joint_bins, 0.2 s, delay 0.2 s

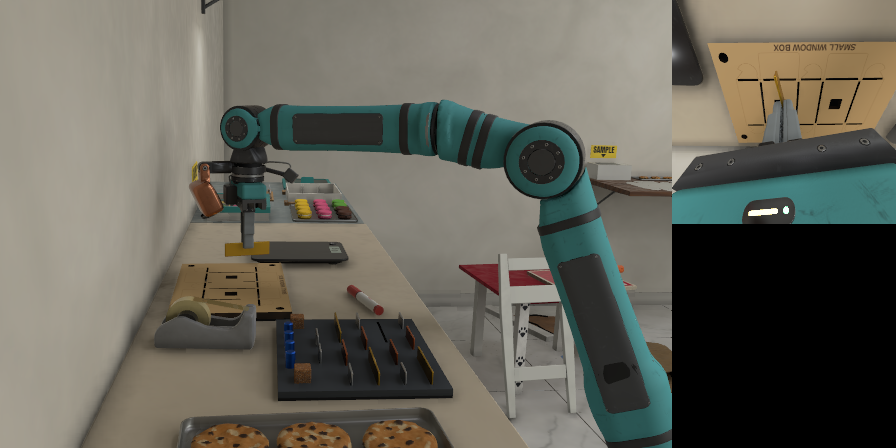R joints 48 17 75 1 88 -43, 582 -568 91, 1 1 -100, 9 100 1, 2. Base. Camera 999 682 404, -43 -88 -20, -90 43 3

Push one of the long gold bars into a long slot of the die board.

129 130 129 128 126 133 0 128 128 128
